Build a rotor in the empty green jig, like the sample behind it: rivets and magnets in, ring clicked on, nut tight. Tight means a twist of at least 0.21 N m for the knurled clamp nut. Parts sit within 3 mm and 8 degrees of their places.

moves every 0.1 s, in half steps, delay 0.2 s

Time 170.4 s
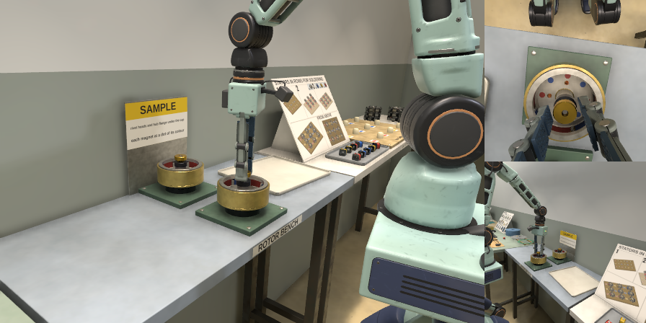C517 R505561440500600500486500401038e559438396

R500500500500386500500
R500500500500384500500
R500500500500384500500e501500497
R500500500500386500500
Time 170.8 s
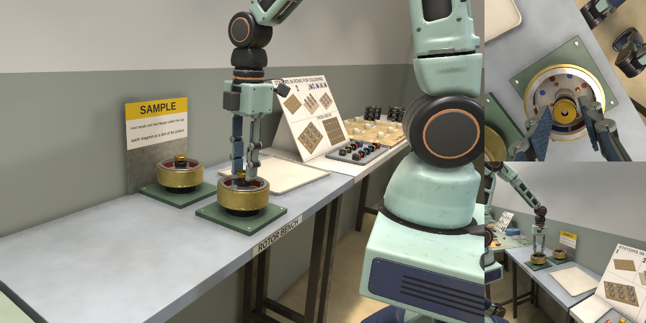C517 R505561440500600500575500434038e560438398

R500500500500386500500
R499500503501384502500
R500500500501392502480
R502500499500434500500
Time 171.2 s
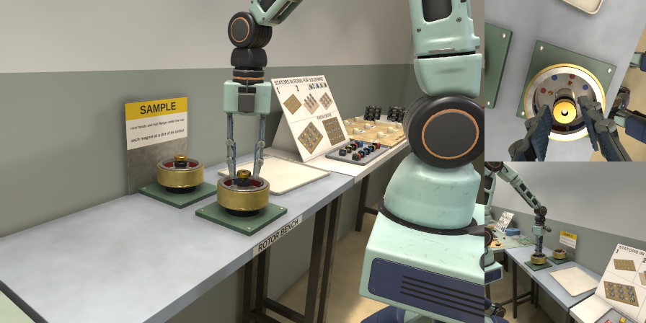C517 R505561440500600500599500516038e560438398

R500500500500476500500
hold
hold
hold
